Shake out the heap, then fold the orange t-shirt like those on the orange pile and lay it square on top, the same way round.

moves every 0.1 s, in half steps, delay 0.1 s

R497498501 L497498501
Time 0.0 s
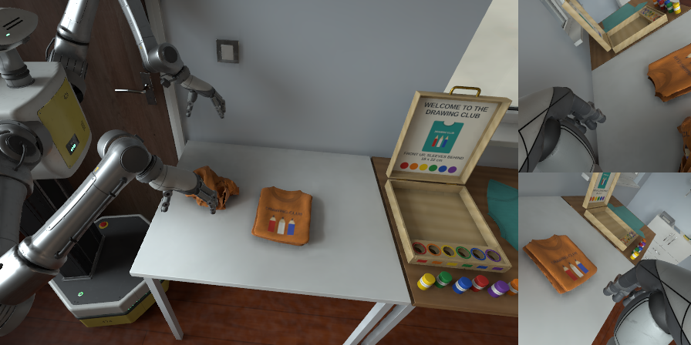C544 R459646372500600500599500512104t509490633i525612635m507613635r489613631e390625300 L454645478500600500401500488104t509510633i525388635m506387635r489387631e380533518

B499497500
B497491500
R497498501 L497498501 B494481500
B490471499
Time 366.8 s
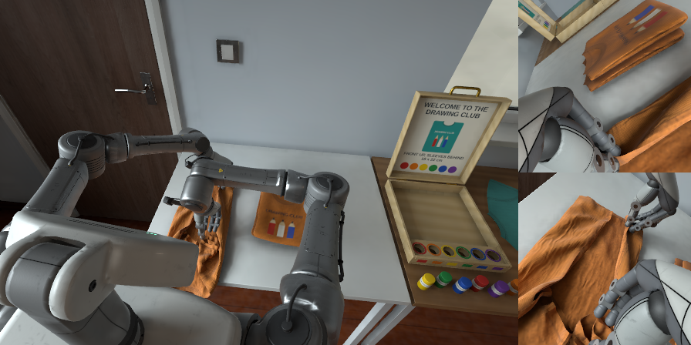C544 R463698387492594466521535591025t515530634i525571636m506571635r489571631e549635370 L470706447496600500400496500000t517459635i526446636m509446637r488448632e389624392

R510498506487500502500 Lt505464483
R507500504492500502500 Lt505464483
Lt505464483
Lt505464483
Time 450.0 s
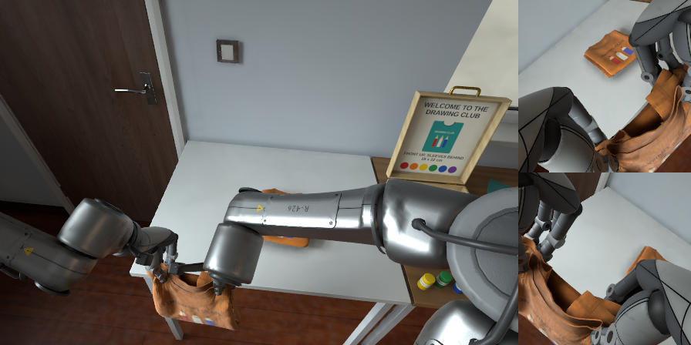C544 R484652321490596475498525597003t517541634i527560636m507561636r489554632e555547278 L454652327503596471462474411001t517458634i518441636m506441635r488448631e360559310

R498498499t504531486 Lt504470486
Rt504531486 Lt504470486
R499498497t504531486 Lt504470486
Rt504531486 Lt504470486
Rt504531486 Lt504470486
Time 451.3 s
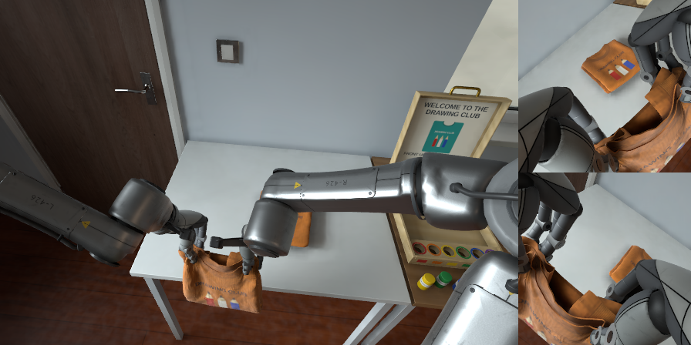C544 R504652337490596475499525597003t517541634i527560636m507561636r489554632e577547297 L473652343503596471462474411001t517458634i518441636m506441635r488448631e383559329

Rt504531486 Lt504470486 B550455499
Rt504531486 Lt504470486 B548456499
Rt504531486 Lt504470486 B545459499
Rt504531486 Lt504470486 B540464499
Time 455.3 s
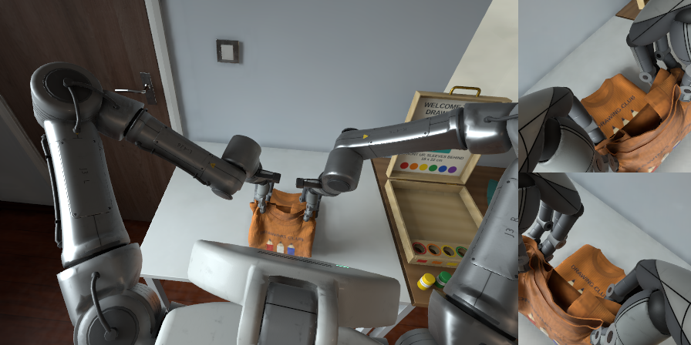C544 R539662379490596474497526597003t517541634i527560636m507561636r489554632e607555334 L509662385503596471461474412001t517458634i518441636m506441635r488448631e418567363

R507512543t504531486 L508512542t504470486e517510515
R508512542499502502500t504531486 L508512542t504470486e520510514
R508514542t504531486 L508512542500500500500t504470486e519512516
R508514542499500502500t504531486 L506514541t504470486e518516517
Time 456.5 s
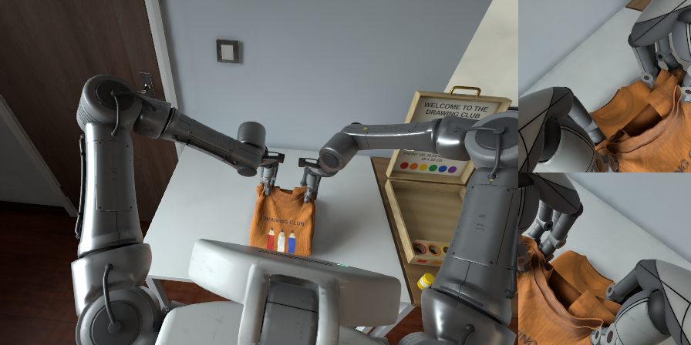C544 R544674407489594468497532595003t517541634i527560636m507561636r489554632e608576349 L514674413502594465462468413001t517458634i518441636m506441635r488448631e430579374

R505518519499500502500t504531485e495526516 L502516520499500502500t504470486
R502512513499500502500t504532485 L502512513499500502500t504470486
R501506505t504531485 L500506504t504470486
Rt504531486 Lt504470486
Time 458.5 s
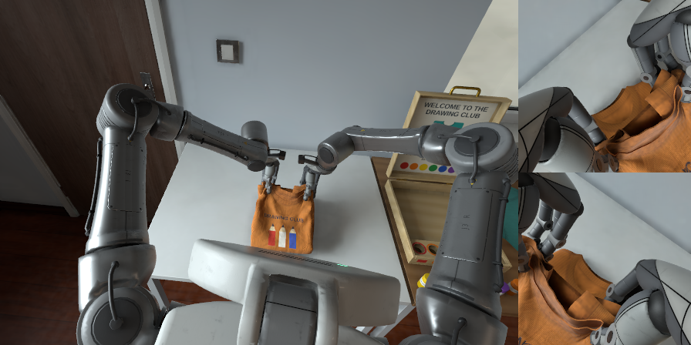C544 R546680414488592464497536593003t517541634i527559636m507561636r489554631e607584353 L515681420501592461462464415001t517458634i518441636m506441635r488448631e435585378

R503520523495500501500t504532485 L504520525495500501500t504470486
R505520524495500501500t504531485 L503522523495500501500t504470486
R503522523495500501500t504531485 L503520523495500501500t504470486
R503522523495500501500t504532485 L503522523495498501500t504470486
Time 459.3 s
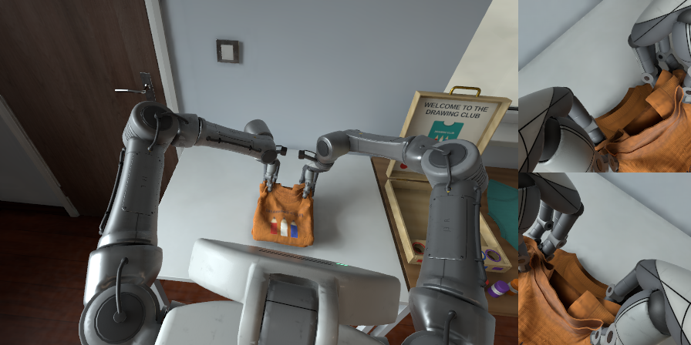C544 R547689424486589456496544590003t517541634i527559636m507561636r489554631e605597359 L517690430500588453463456418001t517458634i518441636m506441635r488448631e441596382

R502522520495500501500t504532485 L502520520495500501500t504470486
R503520518495500501500t504532485 L503518515495500501500t504470486
R501516510496500500500t504532485 L502514513496500500500t504470486
R500508507t504532485 L500510507497500501500t504470486
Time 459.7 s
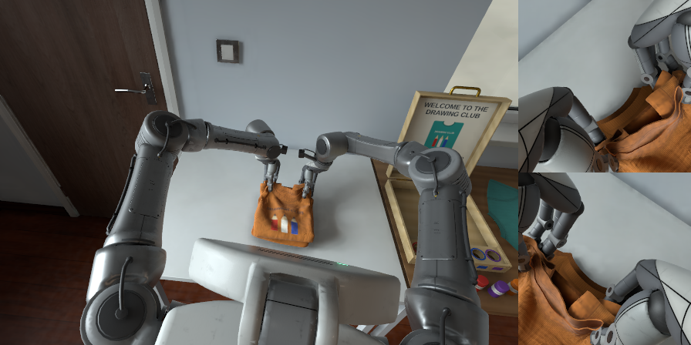C544 R548694428485586451496549587003t517541634i527559636m507561636r489554631e601606362 L518694434499586448463451421001t517458634i518441636m506441635r488448631e446604384

R501504503500500500500t504532485 L501504503t504470486
Rt504532485 Lt504470486
Rt504532485 Lt504470486
R499496497500500500500t504532485 Lt504470486
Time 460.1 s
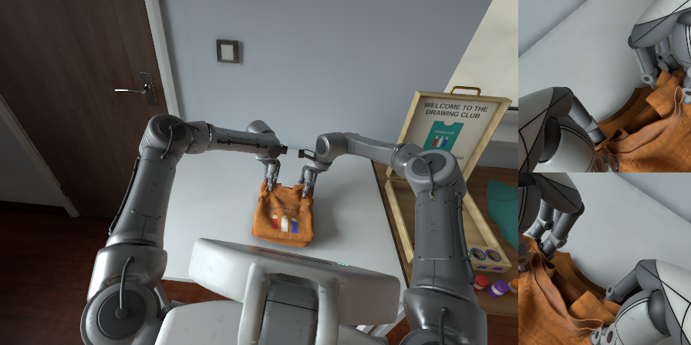C544 R548695429485586451496549587003t517541634i527559636m507561636r489554631e601607362 L518695435499585448464451421001t517458634i518441636m506441635r488448631e447605385

Rt504532485 Lt504470486
Rt504532485 Lt504470486
Rt504532485 Lt504470486
Rt504532485 Lt504470486
Rt504532485 Lt504470486
Rt504532485 Lt504470486
Rt504532485 Lt504470486
Rt504532485 Lt504470486
Rt504532485 Lt504470486
Rt504532485 Lt504470486
Rt504532485 Lt504470486
Rt504532485 Lt504470486
Rt504532485 Lt504470486
Rt504532485 Lt504470486
Rt504532485 Lt504470486
Rt504532485 Lt504470486
Rt504532485 Lt504470486
Rt504532485 Lt504470486
Rt504532485 Lt504470486
Rt504532485 Lt504470486
Rt504532485 Lt504470486
Rt504532485 Lt504470486
Rt504532485 Lt504470486
Rt504532485 Lt504470486
R501498498t504532485 L498498499t504470486
R500500500t504532485 L500498500t504470486
R502500501t504532485 L501500503t504470486
R503502499497502501500t504532485 L502502504497502501500t504470486
R503502499t504532485 L502502504t504470486e523518504
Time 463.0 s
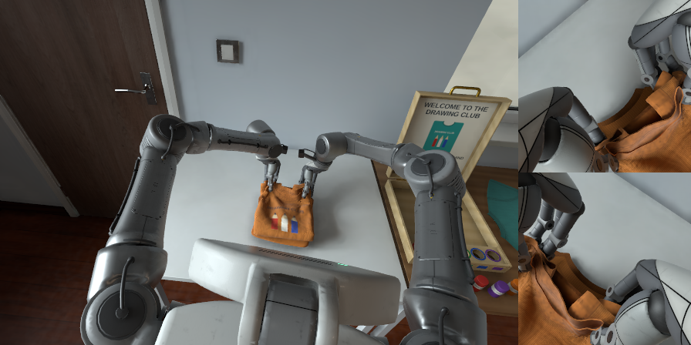C544 R548695429485586451496549587003t517541634i527559636m507561636r489554631e600608362 L518695436499585448463451421001t517458634i518441636m506441635r488448631e448607385

R503502499t504532485 L504502505t504470486e523516504
R503502499t504532485 L504500505500500500500t504470486e521512503
R504502500497500501500t504532485 L502502504497500501500t504470486
R502504501t504532485 L501504505t504470486
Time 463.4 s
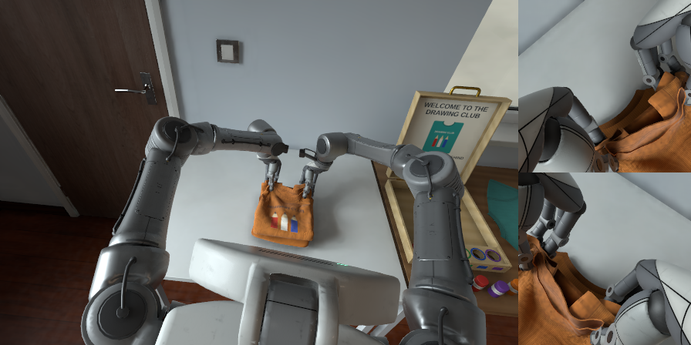C544 R549696430484585450496550586003t517541634i527559636m507561636r489553631e600609363 L519696437498584446463450422001t517458634i518441636m506442635r488448631e451608385

R503506502t504532485 L501506505t504470486
R502504501498500499500t504531485 L501502503500500500500t504470486
Rt504531485 L500502500t504470486
R501500498t504531485 L500500500t504470486
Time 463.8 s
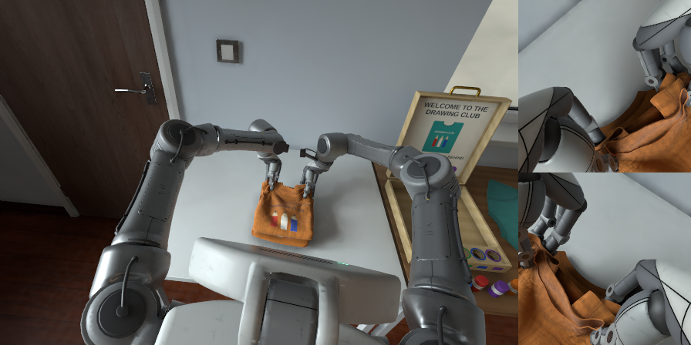C544 R549697430484584448497552585003t517541634i527559636m507561636r489553631e599611363 L519697438498584445463448423001t517458634i518441636m506441635r488448631e453610385

Rt504531486 Lt504470486
Rt504531486 L498498499500500500500t504470486
Rt504531486 Lt504470486
Rt504531485 L499498497t504470486
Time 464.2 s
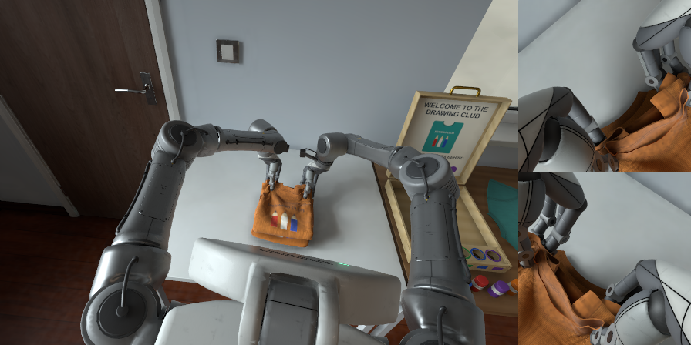C544 R550698430484584448497552585003t517541634i527559636m507561636r489553631e599611363 L519698439497584445463448423001t517458634i518441636m506441635r488448631e453610385

Rt504531485 Lt504470486
Rt504532485 Lt504470486
Rt504531486 Lt504470486
Rt504531486 Lt504470486
Rt504531485 Lt504470486
Rt504531485 Lt504470486
Rt504531485 Lt504470486
Rt504531486 Lt504470486
Rt504531486 Lt504470486
Rt504531486 Lt504470486
R498496499504500500500t503527488i495485493m499491495r500502500 L501498498503500499500t503474489i504518493m500506497r500497501
R496496500510500499500t500507496i498501498m499504498r500509501 L503496499508500498500t500494496i506503498m501493500r500492500
R496494502513500498500t497485500i500519501m500518500r500526501 L504494500512500495500t497516500i504482500m501484500r500471502
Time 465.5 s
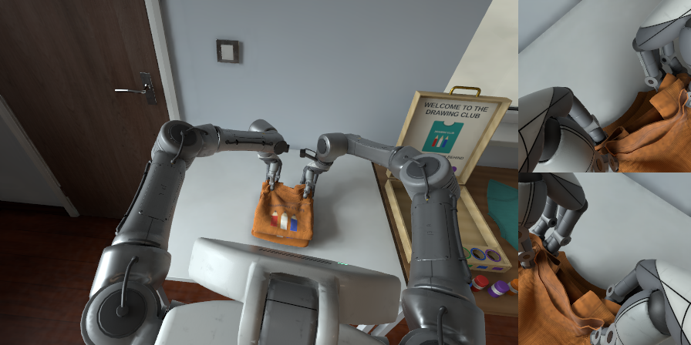C544 R549697431484586451497549587004t517542634i526561636m507562636r489556632e600610363 L520697439498585447463450422002t517458634i526442636m506439636r488445632e453609385

R496494502514500499500t496476500i499517500m500522500r500528500 L503494502514500496500t496524501i500476500m500481500r500468501
R498496503514500499500t495473501i499522500m500519500r500521499 L502496504514500496500t496527500i499476499m500485499r500478499
R500496504514500499500t498486500i499511499m500508499 L502496504514498496500t498514500i500488499m500489500
R500496504515500497500t499496500i500505500m500504500e499486497 L501496503515498495500t499504500i500496500
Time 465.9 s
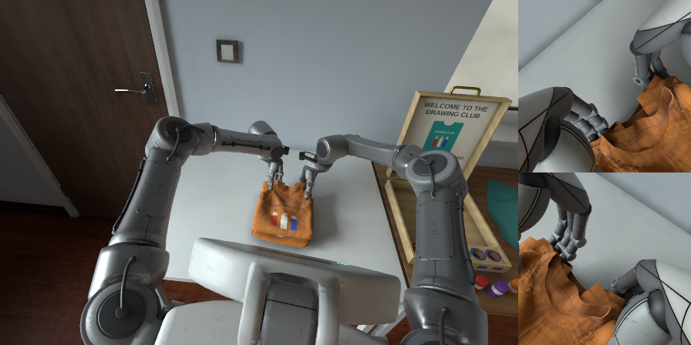C544 R549697432485590458497542591048t513518634i525582636m507583635r489583632e601608362 L521697440500589454462458418047t513482634i525418635m506421635r488416632e451607385

R500496504515502497500t500501500 L501496503515500495500
R501496503513502498500m499500500 L501496503514500496500
R500496504513500498500m500499500 L501496503514500496500t500499500
R501496505514500499500 L501498503514500496500e501490498
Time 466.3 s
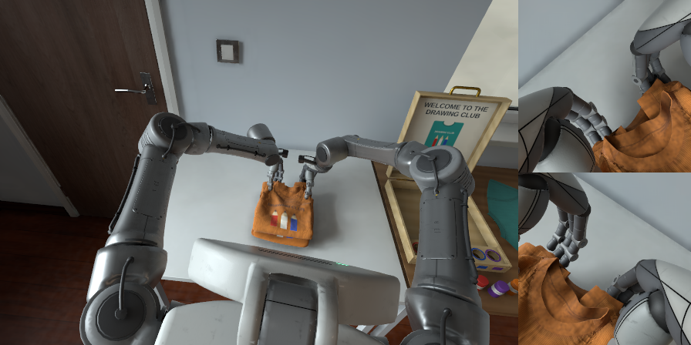C544 R549697434486594468498533595051t513517634i525584636m506585635r489585631e602604361 L521697442503593463461467414051t513483634i525416636m507416636r488415631e448604385

R500496504514500499500 L500498504514498496500
R500496504513500498500 L500498504512498495500
R498498503513500498500 L501496503512500495500
R498498503512500500500 L501498503512500495500
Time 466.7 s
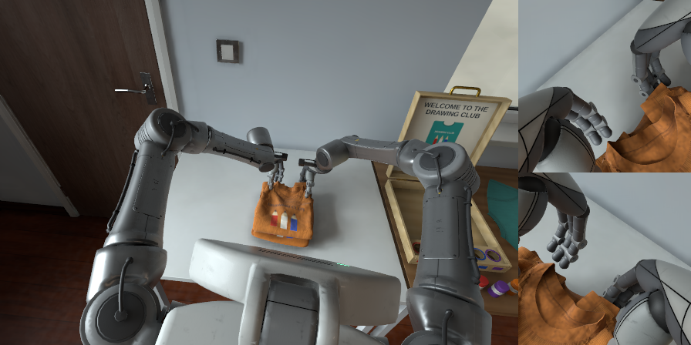C544 R549697436487597478498522598050t513517634i525584636m507584635r489585631e602600361 L522697444506596473461477411050t513483634i525416636m507416636r488415631e447600384

R500498504510500499500 L502498504511500497500
R500498504508500498500 L501498503508500498500
R499498502507500500500 L501498498505500499500
R498498499505500499500 L499500497505500499500
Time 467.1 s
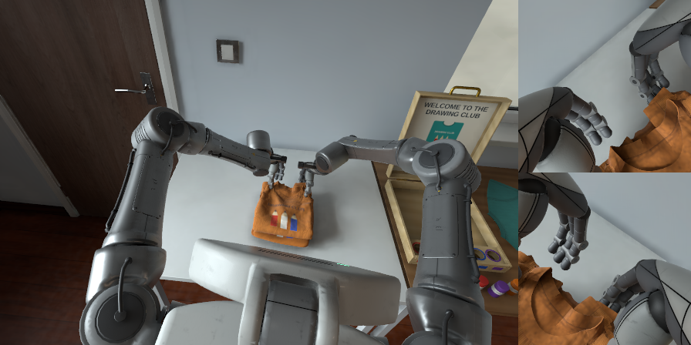C544 R549697437488598483498517599050t513517634i525584636m507584635r489585631e601599360 L522697445507597479460483410050t513483634i525416636m507416636r488415631e446600384

R499498497505502499500 L499500497505500499500
L499498497
L499498497
hold
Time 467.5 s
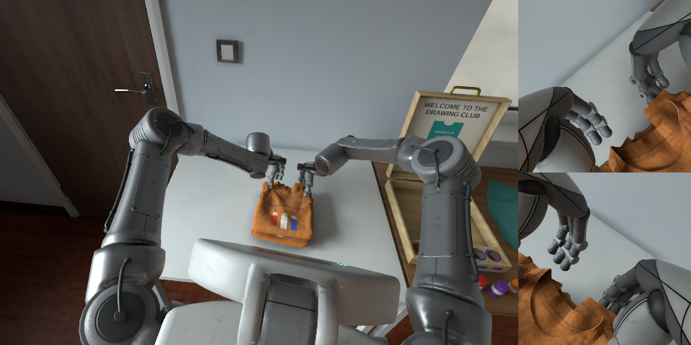C544 R549697438488598486499514599050t513517634i525584636m507584635r489585631e600597360 L522697445508598481460486409050t513483634i525416636m507416636r488415631e445600384

hold
hold
hold
L498498496
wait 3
R500496507t500498500i500502500m500502500r500502500 L501496503t500502500i500499500m500498500r500498500
R503492515t499495500i500505500m500505500r500505500 L499490509t499505500i500495500m500494500r500495500
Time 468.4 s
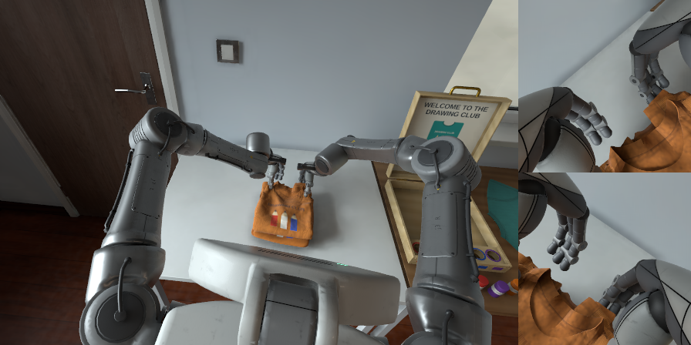C544 R549697438488598486499514599051t513517634i525584636m507584635r489585631e600597361 L522697445508598481460486409051t513483634i525416636m507416636r488415631e445600384

R503484523t499492500i500509500m500509500r500508500 L499476513t499508500i500492500m500491500r500492500
R505472526t498490500i500510500m500510500r500510500 L499462513t498510500i500489500m500490500r501490500e513486498
R506454517t498489500i500511500m500511500r500511500 L497448510t498511500i500489500m500489500r501489500e508476495
R507438504501498498500t498489500i500511500m500511500r500511500 L493440500502500501500t498511500i500489500m500489500r500489500e500468493
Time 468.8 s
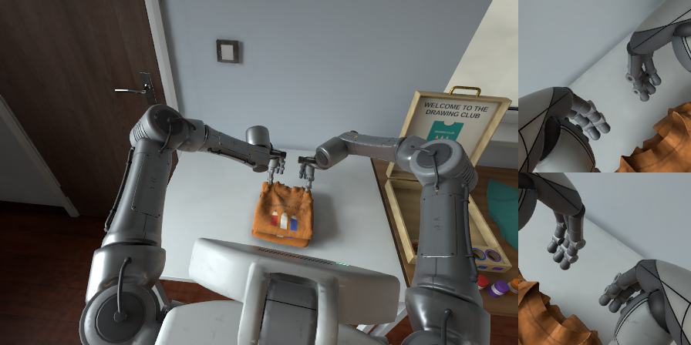C544 R550692443488598486499514599073t511506634i525596636m507596635r489597632e601598361 L522690449508598481460486409073t511494634i525404636m507404636r489404631e446596383

R504434486t498489500i500511500m500511500r500511500 L489438487501500503500t498511500i500489500m500489500r500489500
R500438472498498499500t498489499m500511500r500510500 L486442476501500503500t498511499m500489499r500490500
R501442463t499491499i500505500m500510500r500509500e511456481 L486448469501500503500t499509499i500495500m500490500r500491500
R501446459498498499500i500505499 L485452463i500495500m500494500r500494500
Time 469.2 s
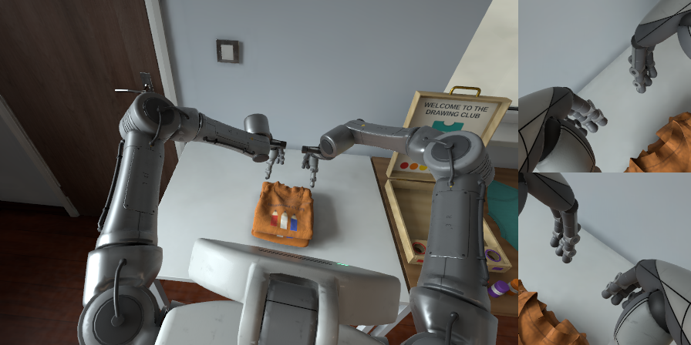C544 R551680440489598486498514599098t509494634i525607636m507608635r488609632e603591358 L520680446507598482460486409098t509506634i525393636m507392635r489391632e443590381

R501448454i500505499 L485452459500500504500i500495499
R502450453497500498500 L483454458
R503452451497500498500 L481454457
R503454451497498498500 L481456454496500502500e480462479
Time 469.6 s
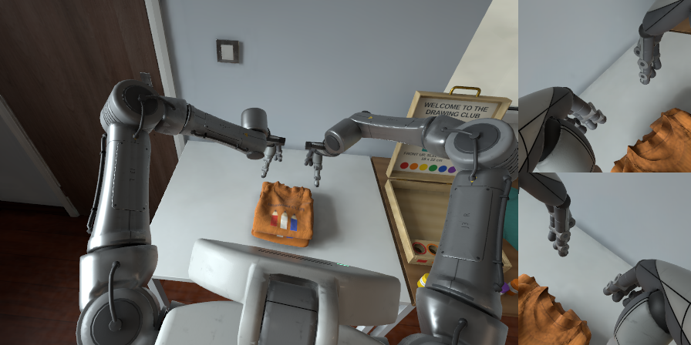C544 R552669430490598485498515599104t509490633i525613635m507613635r488613632e607578350 L516669437505598482461486409104t509510633i525389635m507388636r489387632e435579376

R503456448 L482456452
R505456447496498500500 L482458452
R506458446 L481460449498500503500
R505462445 L479462448
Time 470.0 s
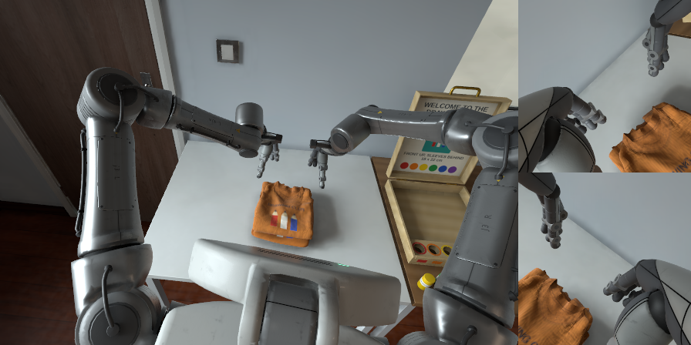C544 R553660419491598483497517599104t509490633i525613635m507613635r488613632e612570343 L512661427504598481461484409104t509510633i525389635m507388636r489387632e429571370

R503464444497500501500 L479464446496498502500
R506466443496500500500e515472467 L479466446e477472472
R507468441 L480468444496500502500e477472472
R507470441497498498500 L478470443e476476474
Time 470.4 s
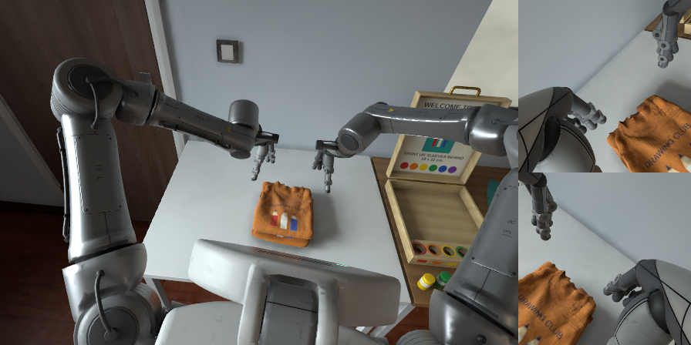C544 R554654409491598482497518598104t509490633i525613635m507613635r488613632e615565337 L508655418503598480462482409104t509510633i525389635m507388636r489387632e424566365

R505476445 L479474448e476480477
R504482454 L482480455499500502500
R502486464497498501500 L486486464
R504490474 L492490474
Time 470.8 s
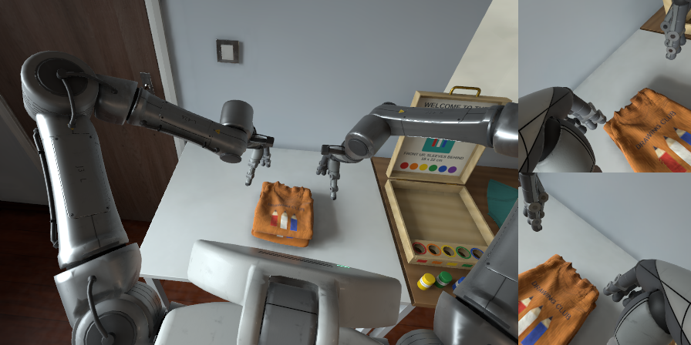C544 R555649398491598481496519598104t509490633i525613635m507613635r488613632e619559329 L504649407502598479463481409104t509510633i525389635m507388636r489387632e418560359

R502494485 L496496486497500501500
L499498495
hold
hold
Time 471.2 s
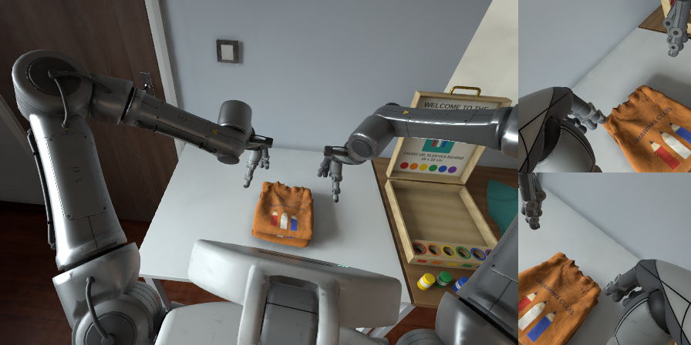C544 R555649396491598480495520598104t509490633i525613635m507613635r488613632e620559327 L503649406502597478463480409104t509510633i525389635m507388636r489387632e417560358

B499500500
B493500500
B481500500
B466500499
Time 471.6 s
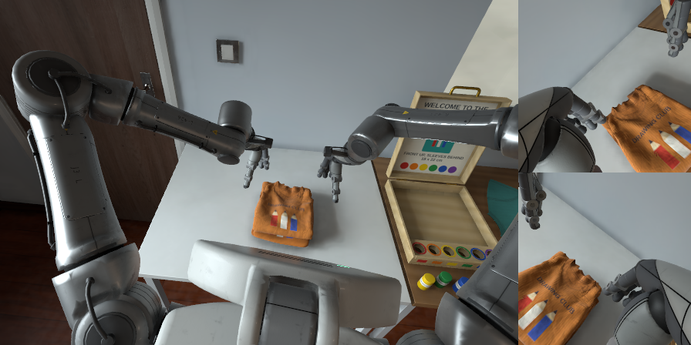C544 R555649395491597479495520598104t509490633i525613635m507613635r488613632e619559327 L503649405502597477463480409104t509510633i525389635m507387636r489387632e417560357

B453500499
B444500499
B438500500
B435500499
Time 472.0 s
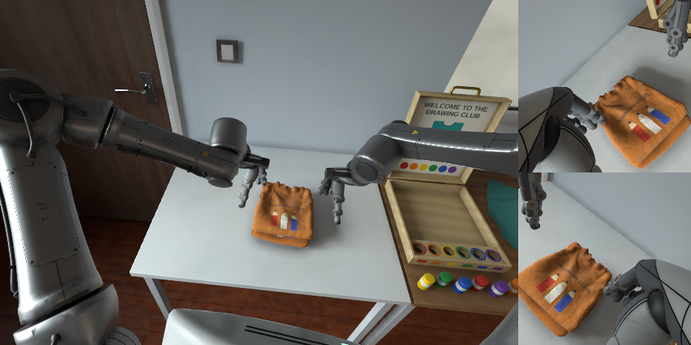C544 R552648371491598480496520598104t509490633i525613635m507613635r488613632e616559302 L500648380502598478462480409104t509510633i525389635m507388636r489387632e413560333

B437500499
B441500499
B450500499
B460500499
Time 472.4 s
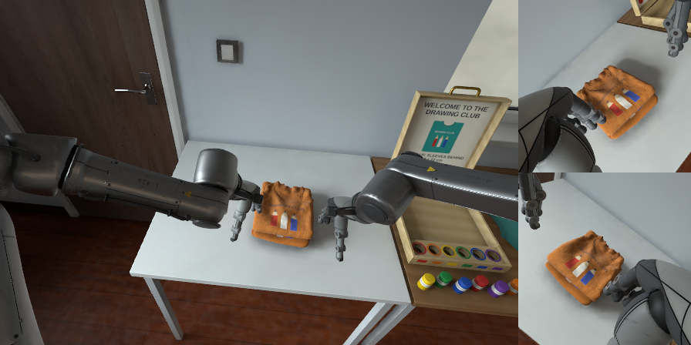C544 R549648347491598480496520598104t509490633i525613635m507613635r488613632e613559278 L497649356501598478462480410104t509510633i525389635m507388636r489387632e411560310

B474500500
B487500500
hold
hold
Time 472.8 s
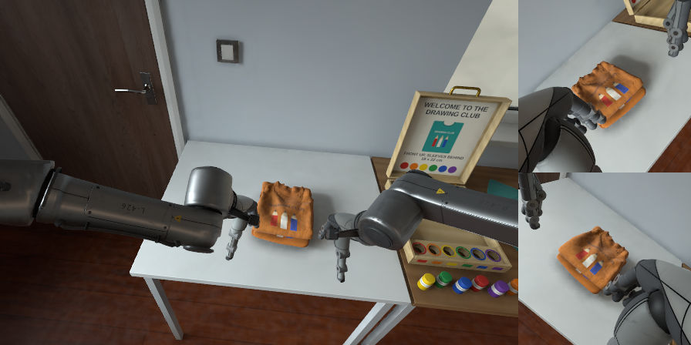C544 R548649340491598480496520598104t509490633i525613635m507613635r488613632e612559271 L496649349501598478462480410104t509510633i525389635m507388636r489387632e410560303

hold
hold
hold
hold
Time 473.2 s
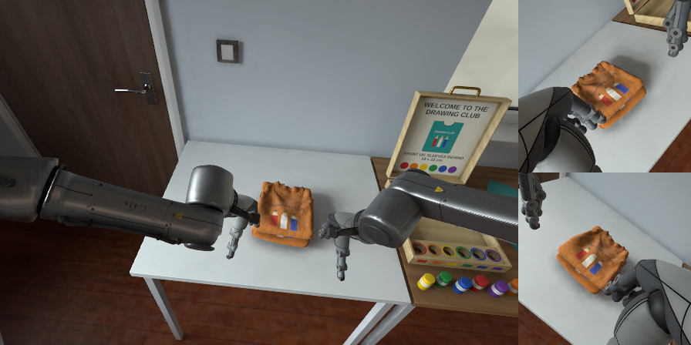C544 R548649340491598480496520598104t509490633i525613635m507613635r488613632e612559271 L496649350501597478462480410104t509510633i525389635m507388636r489387632e409560303

hold
hold
hold
hold
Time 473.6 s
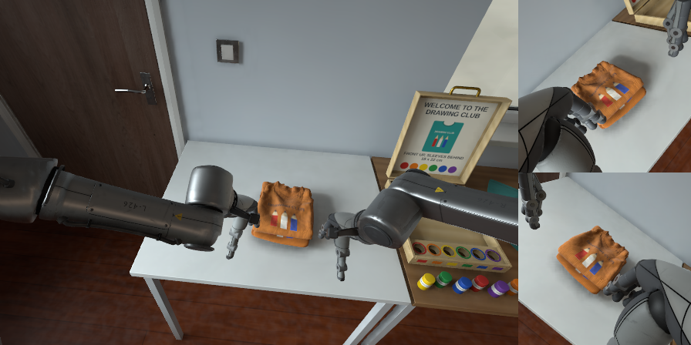C544 R548649340491597480496520598104t509490633i525613635m507613635r488613632e612559271 L496649350501597478462480410104t509510633i525389635m507388636r489387632e410560303

hold
hold
hold
hold
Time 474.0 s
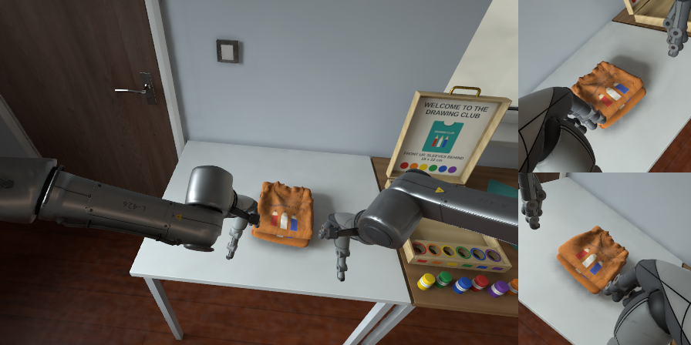C544 R548649340491598480496520598104t509490633i525613635m507613635r488613632e612559271 L496649350501597478462480410104t509510633i525389635m507388636r489387632e409560303

hold
hold
hold
hold
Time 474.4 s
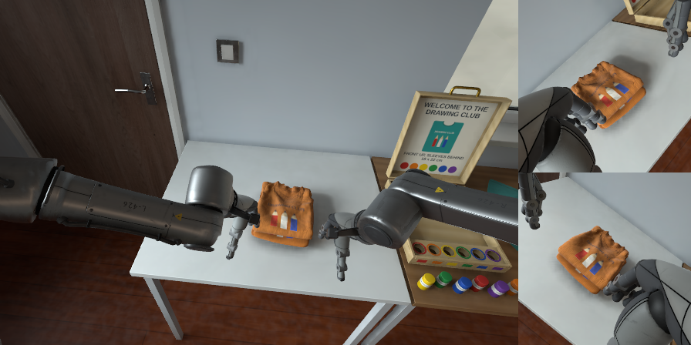C544 R548649340491598480496520598104t509490633i525613635m507613635r488613632e612559271 L496649350501597478462480410104t509510633i525389635m507388636r489387632e410560303

hold
hold
hold
hold
